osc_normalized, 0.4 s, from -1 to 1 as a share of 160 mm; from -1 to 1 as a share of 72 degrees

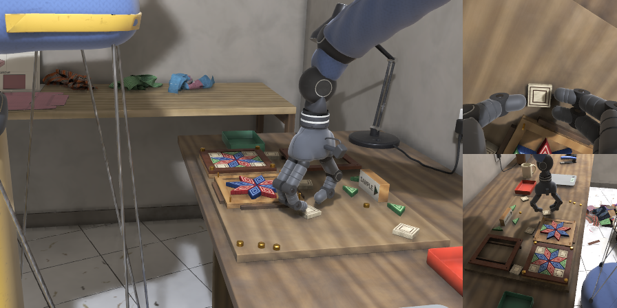R 536 -89 42, -1 0 -100, -96 -26 0, 40, tips 0 -32 159, 15 30 160, -15 30 160. Camera 3 -1044 497, 33 89 -30, 94 -34 3

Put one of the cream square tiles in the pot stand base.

[0.001, 0.001, -0.076, 0.000, 0.000, 0.000, 0.45, 0.000, 0.000, 0.000, 0.000, 0.000, 0.000, 0.000, 0.000, 0.000]
